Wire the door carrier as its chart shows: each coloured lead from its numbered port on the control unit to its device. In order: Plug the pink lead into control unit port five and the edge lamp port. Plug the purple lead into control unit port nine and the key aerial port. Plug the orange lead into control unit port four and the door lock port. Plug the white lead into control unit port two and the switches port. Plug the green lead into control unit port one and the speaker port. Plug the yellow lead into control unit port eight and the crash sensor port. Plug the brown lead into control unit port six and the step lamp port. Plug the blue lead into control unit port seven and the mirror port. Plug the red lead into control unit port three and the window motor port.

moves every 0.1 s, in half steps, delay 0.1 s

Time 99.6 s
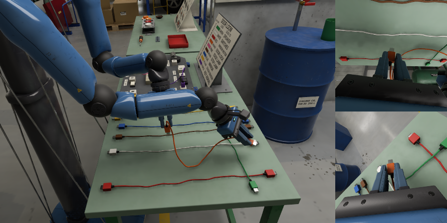C534 R567638409566575496455535417018e449586400 L498629422512591459599487500018e431595494

R482474527528534522500 L583488537515502494500
R480470527525534521500 L583484541517502496500
R476468529522536521500 L581482545518502497500
R475466530521538522500 L577478550518502497500
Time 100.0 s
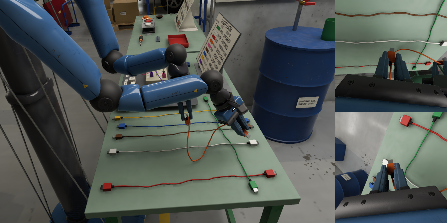C534 R563632415552586497430540441018e454583402 L517627430515594471598483496018e443592488

R472464530519538523500 L575474554516502498500
R468460530519538523500 L574470560517502500500
R463458531517538524500 L572468564518502502500
R461456528513540525500 L569464569517502503500
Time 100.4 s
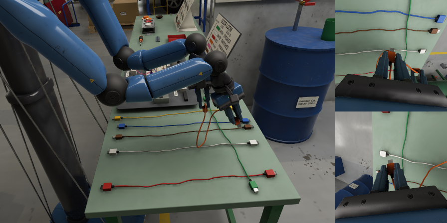C534 R556623422536593498410534471018e458580405 L534621442515597483598483491018e456588485

R458452527511540526500 L566460573517502503500
R456450528510540525500 L563458578517502503500
R457452526506538523500 L556458576515500504500
R472470515503522515500 L532472546
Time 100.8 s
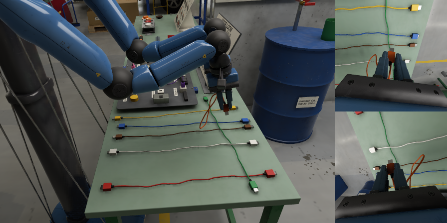C534 R547613428517599499402517503018e463576408 L549613458512599495598488488018e470581485

R489490505 L509490516503500500500
hold
R499498498500500500500
hold
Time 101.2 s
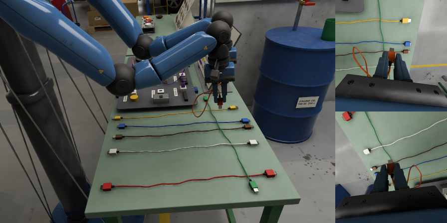C534 R544609430510599499401510513018e464575410 L553610465511599499599489487018e475578486

hold
hold
hold
hold
